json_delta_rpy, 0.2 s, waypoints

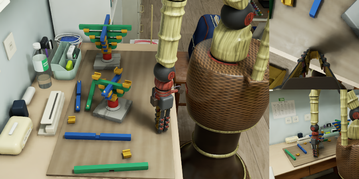R 349 221 39, 0 0 -100, 40 -92 0, 29. Camera 493 1158 955, -3 -79 -61, -100 4 0

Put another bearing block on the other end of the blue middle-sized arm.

{"arm": {"position": {"x": 3.0, "y": 1.9, "z": 15.3}, "grip": 0.01}}
